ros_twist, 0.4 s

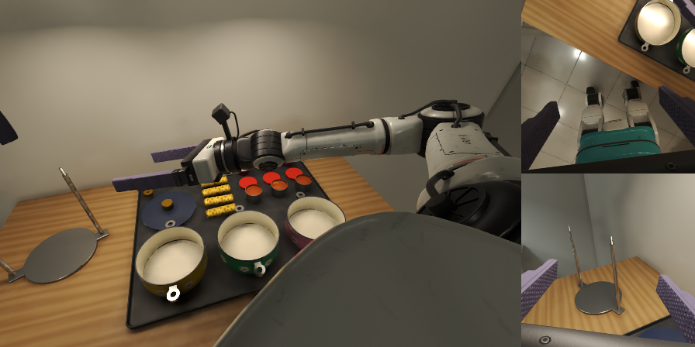R 555 -239 242, 80 56 -21, 51 -82 -25, 128. L 373 -11 470, 0 0 -100, 0 -100 0, 128. Base. Head -53 39. Camera 122 -68 556, 47 -62 -63, -79 -61 0

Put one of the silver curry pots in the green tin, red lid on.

right_twist: {linear: {x: -0.031, y: -0.013, z: -0.173}, angular: {x: 0.84, y: 1.62, z: -0.75}}
right_gripper: {position: 0.128}
left_twist: {linear: {x: 0.000, y: 0.000, z: 0.000}, angular: {x: 0.00, y: 0.00, z: 0.00}}
left_gripper: {position: 0.128}
cmd_vel: {linear: {x: 0.000, y: 0.000}, angular: {z: 0.000}}
head: {pan: 0.00, tilt: 0.00}
